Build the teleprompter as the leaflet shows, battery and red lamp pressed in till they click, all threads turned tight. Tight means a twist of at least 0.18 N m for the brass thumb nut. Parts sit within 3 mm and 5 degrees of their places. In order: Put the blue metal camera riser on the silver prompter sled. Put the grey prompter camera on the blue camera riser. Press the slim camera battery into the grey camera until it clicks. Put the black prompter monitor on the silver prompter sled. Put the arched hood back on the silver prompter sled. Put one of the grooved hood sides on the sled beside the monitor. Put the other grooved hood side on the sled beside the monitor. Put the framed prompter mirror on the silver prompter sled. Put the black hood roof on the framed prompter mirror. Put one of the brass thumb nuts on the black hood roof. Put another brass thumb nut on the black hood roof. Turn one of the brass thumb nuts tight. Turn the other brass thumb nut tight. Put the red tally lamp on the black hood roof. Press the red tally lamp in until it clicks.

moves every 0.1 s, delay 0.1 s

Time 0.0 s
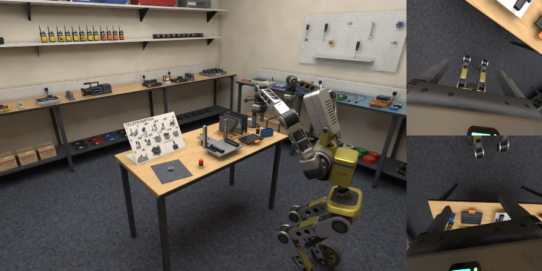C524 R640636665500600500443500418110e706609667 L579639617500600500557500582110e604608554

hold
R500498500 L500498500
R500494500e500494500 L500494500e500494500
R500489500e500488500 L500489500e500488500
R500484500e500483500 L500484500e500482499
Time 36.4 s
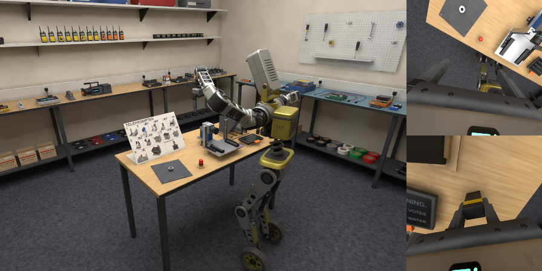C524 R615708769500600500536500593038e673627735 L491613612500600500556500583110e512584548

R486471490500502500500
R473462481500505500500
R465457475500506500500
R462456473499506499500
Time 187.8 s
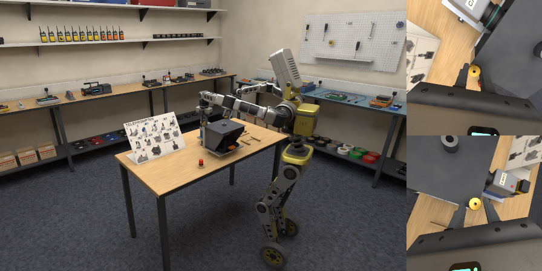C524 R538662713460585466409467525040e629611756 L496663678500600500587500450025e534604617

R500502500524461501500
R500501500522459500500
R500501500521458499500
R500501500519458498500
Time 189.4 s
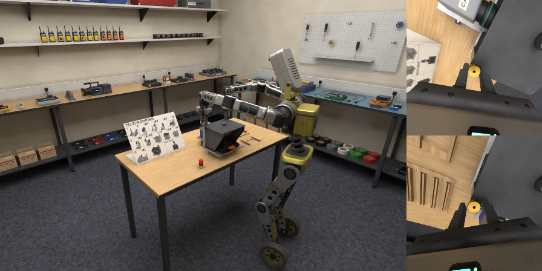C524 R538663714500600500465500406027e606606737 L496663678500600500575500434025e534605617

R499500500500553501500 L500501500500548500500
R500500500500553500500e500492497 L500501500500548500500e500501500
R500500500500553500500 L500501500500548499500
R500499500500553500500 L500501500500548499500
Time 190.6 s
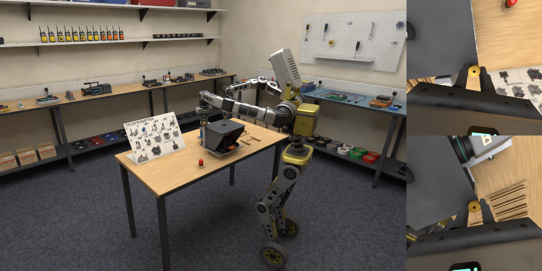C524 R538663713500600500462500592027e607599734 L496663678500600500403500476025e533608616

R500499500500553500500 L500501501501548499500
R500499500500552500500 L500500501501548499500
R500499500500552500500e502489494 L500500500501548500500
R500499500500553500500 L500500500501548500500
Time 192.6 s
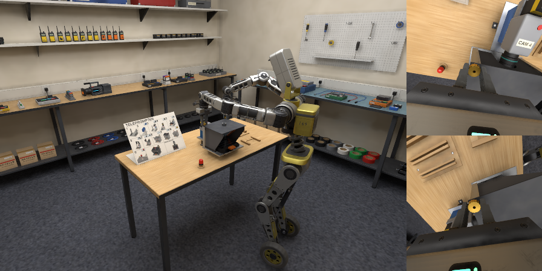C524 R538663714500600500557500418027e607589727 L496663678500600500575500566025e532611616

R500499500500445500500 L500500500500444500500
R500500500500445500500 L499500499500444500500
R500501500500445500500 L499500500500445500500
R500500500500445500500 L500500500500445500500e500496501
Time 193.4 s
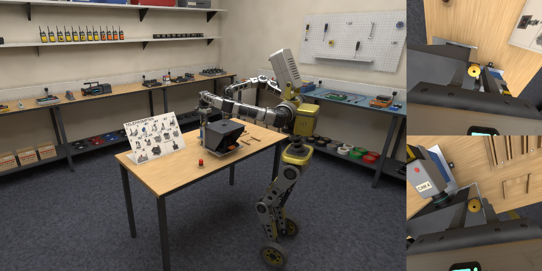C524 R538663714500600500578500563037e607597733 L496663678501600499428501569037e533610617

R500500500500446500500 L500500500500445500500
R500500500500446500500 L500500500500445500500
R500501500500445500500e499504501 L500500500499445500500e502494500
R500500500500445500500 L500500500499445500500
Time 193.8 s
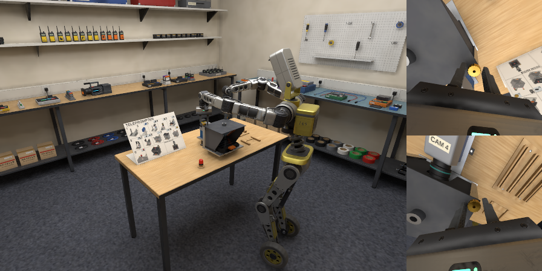C524 R538663714500600500507500600037e607600735 L496663678501600500400501493037e533609616

R500500500500446500500 L500499500499445501500
R500500500500446500500 L500500500500445500500
R500500500500445500500 L500501500500444500500
R500500500500445500500 L500500500499444500500
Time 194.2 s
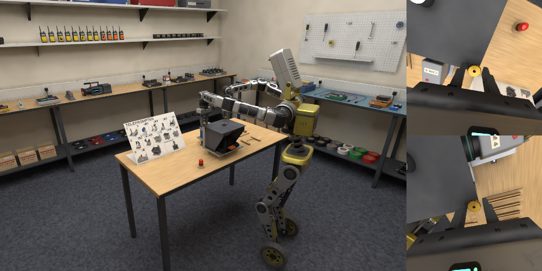C524 R538663714500600500431500573037e607602735 L496663678501600500438501421037e533607617

R500501500500446500500 L501500500499445500500
R500500500500446500500 L500500500500445500500
R500500499500445500500 L499500500500445500500
R500500500500445500500e499502500 L500499500499445500500
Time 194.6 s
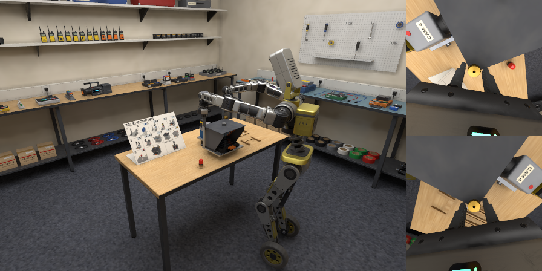C524 R538663714500600500400500499037e607605736 L496663678501600500517500401037e533607617

R500500500500445500500 L501500500499445500500
R500500500500446500500 L500500500499444500500e503493501
R500500500500446500500 L500500500500444500500
R500500500500445500500 L500499500499445500500
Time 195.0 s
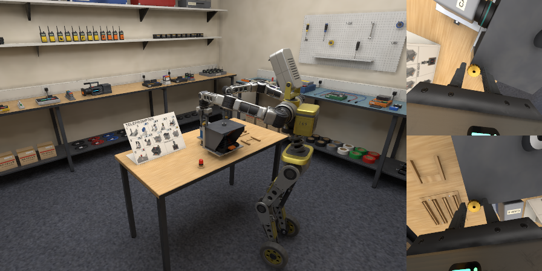C524 R538663714500600500433500426037e606607737 L496663678501600500585499447037e534605617

R500500500500445500500 L500500500499445500500
R500500500501449500500 L500500500500449500500
R500500500501468500500 L500500500500468500500
L500500500500488500500
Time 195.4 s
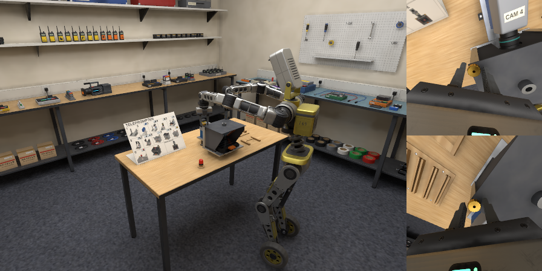C524 R538663714500600500503500400037e606609737 L496663678501600500598499520037e535603618

L500500500
hold
R500500500500504500463 L500500500500504500463
R500500500500523500500 L500500500500524500500
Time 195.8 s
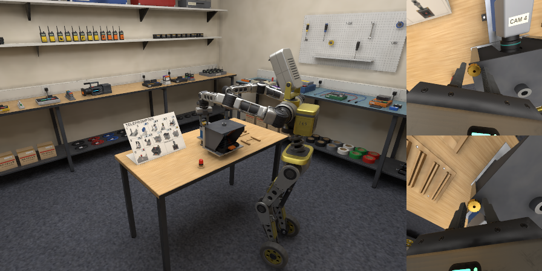C524 R538663714500600501506501400037e606609737 L496663678501600500597499524036e535603618

R500500500500543500500 L500500500500544500500
R500500500500552500500e500494498 L500500500500553500500
R500500500500554500500 L500500500500555500500
R500499500500555500500 L500500500501556500500
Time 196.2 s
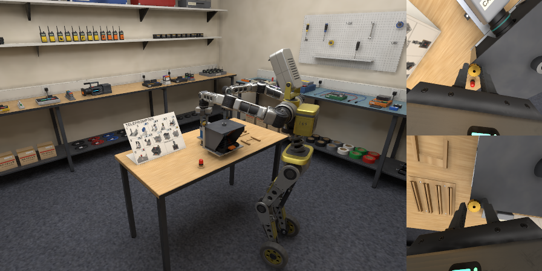C524 R538663714500600501446501416029e606608737 L496663678501600500592499461027e534604618

R500500500500555500500 L500500500501555500500
R500500500500554501500 L500500500500555500500
R500500500500554501500 L500500500500555500500
R500500500500555500500e501492498 L500500500501555500500
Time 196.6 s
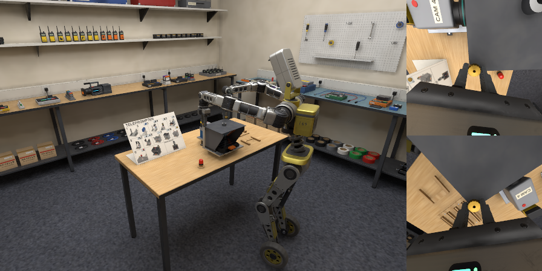C524 R538663714500600500402500483026e606606737 L496663678501600499533499406027e534606617

R500500499500555500500 L501500500501556499500
R500500499500554500500 L501500500501556500500
R500499500500554500500 L500500500500555500500
R500499500500555500500 L500500500500555500500
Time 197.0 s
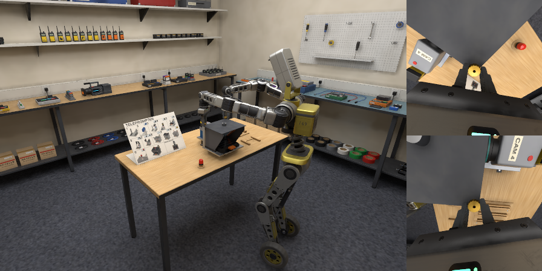C524 R538663714500600500420500560026e607603736 L496663678500600500452500412027e533607616

R500499500500555500500 L500500500501555499500
R500499500501555500500 L500500500501555499500e500499501
R500499500501554500500 L500500500501555500500
R499499500501554500500e500492495 L500500500501556500500
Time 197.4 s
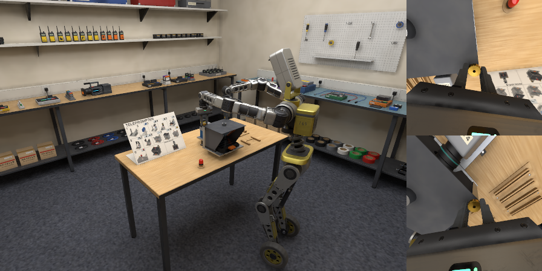C524 R538663714500600500491500600026e607601735 L496663678501600500403501476026e533608617

R499499500500555500500 L500500500500556500500
R500499500500555501500 L500500500500555500500
R500499500501554501500 L500500500500555499500
R500499500500554500500e500490494 L500500500501555500500
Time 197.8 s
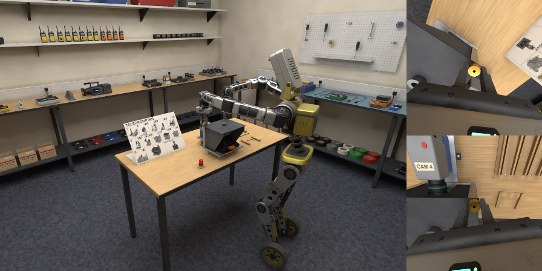C524 R538663713500600500566500575026e607598734 L496663678501600500417501556026e533609617

R500499500500555500500 L500500500501555500500
R500499500500555500500 L500500500500555499500
R500499500500554500500 L500500500500556500500
R500499500500554500500 L500500500501556500500
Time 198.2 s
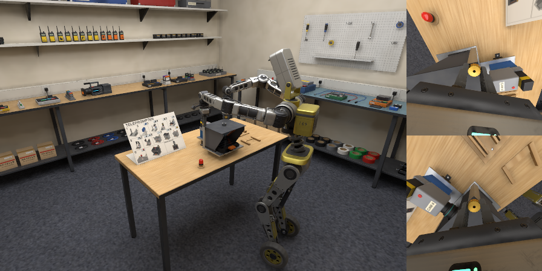C524 R538663713500600500600500502026e607595731 L496663678501600500485500599026e533611616

R500499500500555500500 L500500500500555500500
R500499500500555500500 L500500500500555500500
R500499500500551500500 L500500500501552500500
R500499500500532500500 L500499500501532500500
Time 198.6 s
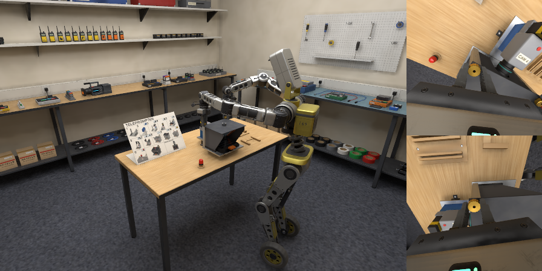C524 R538663713500600500570500429026e607592729 L496663678500600499563500577026e532612616

L500499500500511500500
hold
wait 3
R500498500
hold
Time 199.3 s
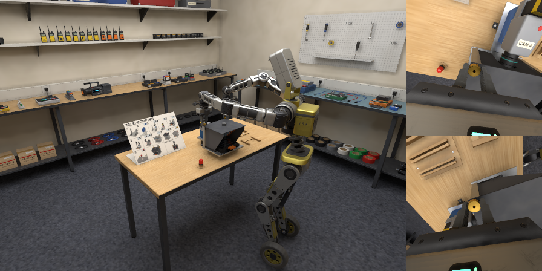C524 R538663713500600500556500417026e607590728 L496663678501600500577500564026e532612616

hold
R500498500500478500511 L500498500500477500511
R500498500500455500500 L500498500500454500500e501495500
R501499500500446500500 L501499500500445500500
R501501500500445500500 L501501500499445500500
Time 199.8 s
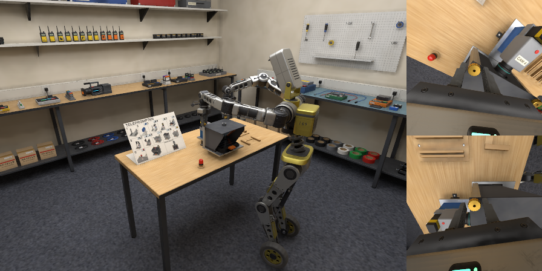C524 R538662713500600500585500448037e607592729 L496662678500600500542500591037e532611616

R500501500501445500500e499506504 L500501500499445500500
R500501500501446500500 L500500500500444500500
R500500500500446499500 L500500500500444500500
R500500500500445499500 L500500499500445500500
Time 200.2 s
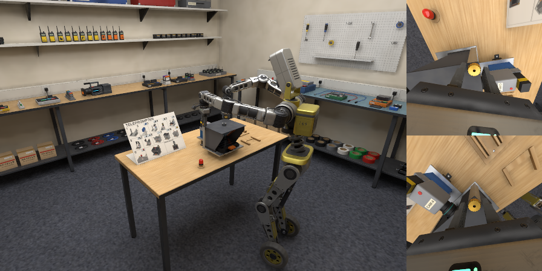C524 R538662713500600501596500527037e607595731 L496663678501600500460500592037e533610616

R500500500500445500500 L500500500499445500500
R500500500500445500500 L500500500499445500500
R500500500500446500500 L500500500500445500500
R500501500500446500500 L500500500500445500500e501494500
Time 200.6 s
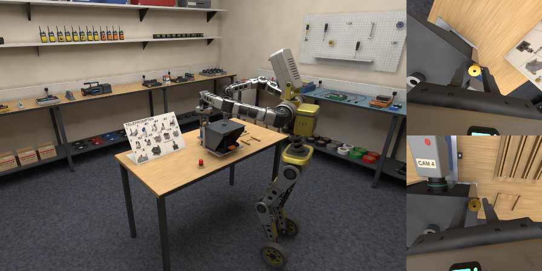C524 R538662714500600501545499589037e607599734 L496663678501600499405501533037e533610617

R500501500500445500500e500503502 L500500500500444500500
R500500500500445500500 L500499501499444501500
R500499500500446500500 L500500500499445500500
R500500500500446499500 L500500500500445500500
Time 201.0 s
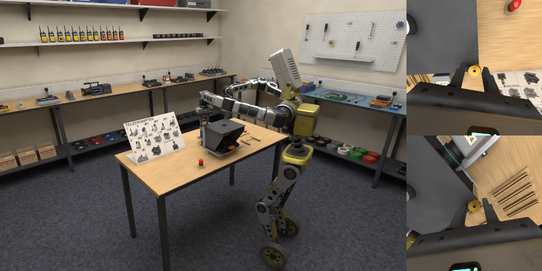C524 R538662713500600501465499594037e607601735 L496662678501600500413500452037e533607617

R500500500500445499500 L500500500500445500500
R500500500500445500500 L500500500499445500500
R500500500499446500500 L500500500499445500500
R500500500500446500500 L500500500499445500500
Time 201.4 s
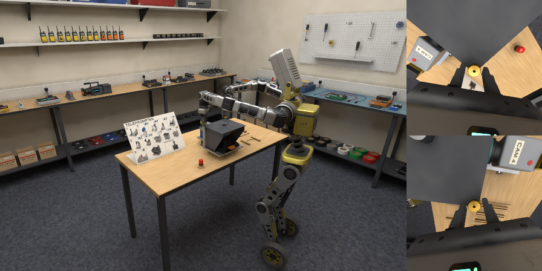C524 R538662714500600500407500538037e607604736 L496663678501600500477500403037e533607617

R500500500500445500500 L500500499500444500500
R500501500500445500500 L500500500500444501500
R500500500500446500500e499501500 L500500500499445500500
R500500499500446499500 L500500501499445500500
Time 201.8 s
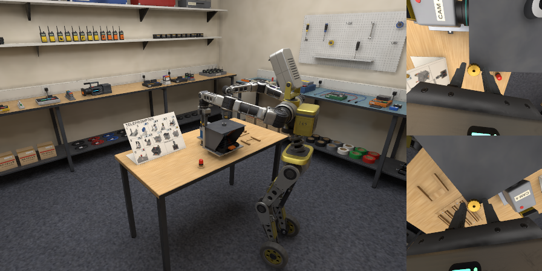C524 R538662714499600500409500458037e607607737 L496663678500600500557500418037e534606617

R500500500500445499500 L500500500500445500500
R500500500500445500500 L500500499500445500500
R500500500500446500500 L500499499499444500500e503493502
R500500500500449500500 L500500500499448500500
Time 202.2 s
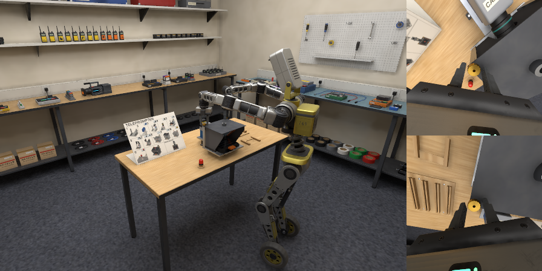C524 R538662714500600500469500405037e606608737 L496663678501600500599499487037e534604617

R500500500500468500500 L500500501500468500500
R500500500500489500500 L500500500500489500500
hold
hold
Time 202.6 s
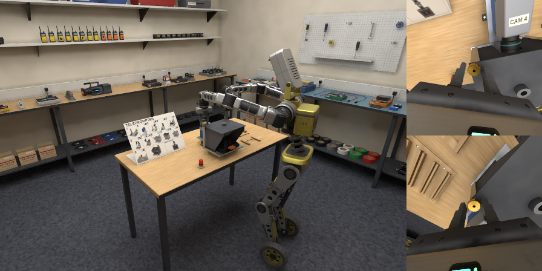C524 R538662713500600500508500400037e606609737 L496663678501600500597500526037e535602618

hold
hold
R500501500
L500501500
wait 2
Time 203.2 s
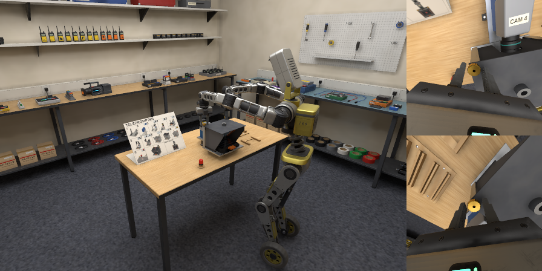C524 R538663714500600500507500400037e606609737 L496663678501600500597499526037e535603618

hold
R500500500500523500463 L500500500500523500463
R500500500500546500500 L500500500501546500500
R500500500500554500500 L501500500501554499500
R500500500500554500500e500493498 L501500500500555500500
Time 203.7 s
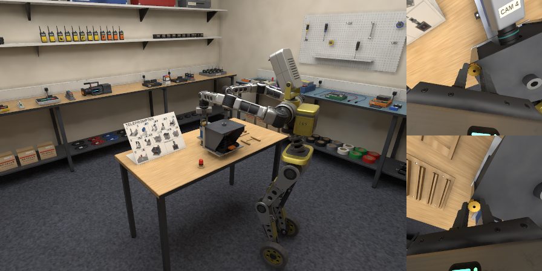C524 R538663714500600500474500404025e606609737 L496663678501600500600499492027e534603617

R500500500500554500500 L501500500500556500500
R500500500500555500500 L501500500500556499500
R500500500500555500500 L501500500500555499500
R500500500501554500500 L501500500501555499500
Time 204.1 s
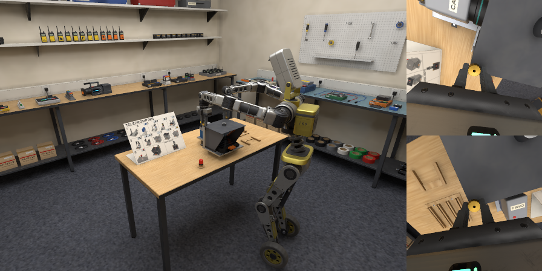C524 R538663714500600500412500453025e606606737 L496663678500600500561499421027e534605617

R500500500501554500500 L501500500501556499500
R500500500500555500500 L501500500500556500500
R500500500500555500500e500492497 L501500500500555500500
R500499500500555500500 L501500500501555499500
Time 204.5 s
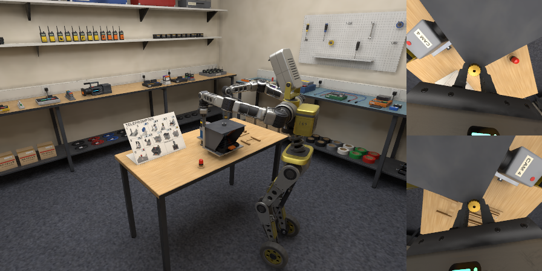C524 R538663714500600500406500533025e607605736 L496663678500600500482500402027e533607617

R500499500501555500500 L501500500501555499500
R500499500501554500500 L501500500501555500500e499500499
R500499500500554500500 L501500500501556500500
R500499500501555500500 L501500500500556499500
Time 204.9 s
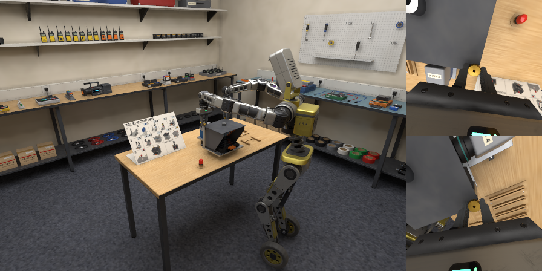C524 R538663714500600500460500592025e607602735 L496663678500600500416500447027e533608617

R500499500501555500500 L501500499500555499500
R500499500501555500500 L501500499501555499500
R500499500501555500500 L501500499501555499500
R500499500501554500500 L500500500500555500500
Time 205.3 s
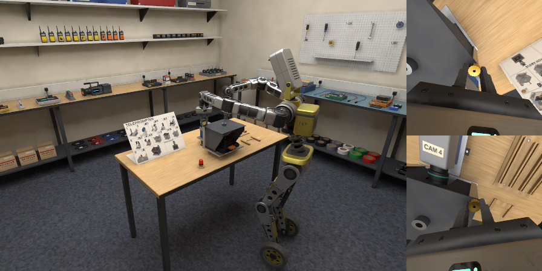C524 R538663714500600500541500591025e607600734 L496663678501600500404500527027e533609616

R500499500501554500500e500490494 L500500500500556500500
R500499500501555500500 L500500500500556500500
R500499500501555500500 L500500500500555500500
R500499500500554500500 L500500500501555499500
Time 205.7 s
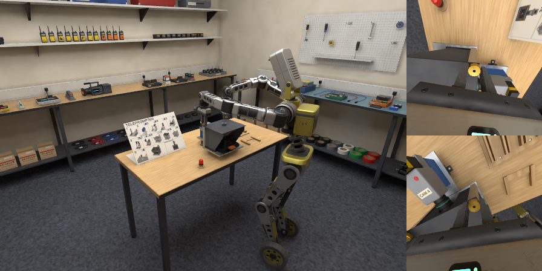C524 R538663714500600500595500532025e607596732 L496663678500600500456501590027e533611616

R500499500500554500500 L500500500501555499500
R500499500500555500500 L500500500500555500500
R500499500500555500500e499489491 L500500500501556500500
R500499500500551500500 L500499500501552500500
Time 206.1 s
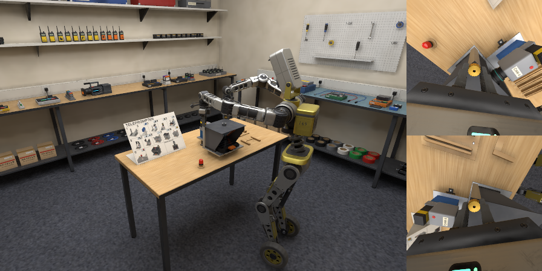C524 R538663714500600500588500453025e607593730 L496663678501600499536500593027e532612616

R500499500500532500500 L500499500501532500500
L500499500500511500500
L500499500500502500500
hold
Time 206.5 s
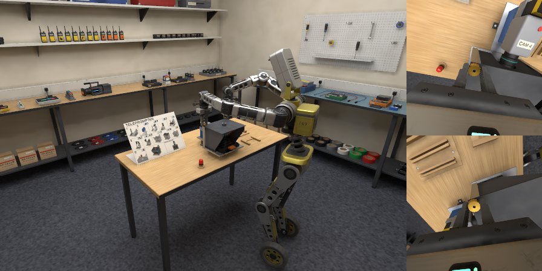C524 R538663714500600500556500417025e607590728 L496663678501600500576500565027e532612616

hold
hold
R500498500
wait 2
R500498500500478500512 L500498500500477500510e501495500
R500498500500455500500 L500498500500454500500
R501500500501446499500 L500498500500445500500
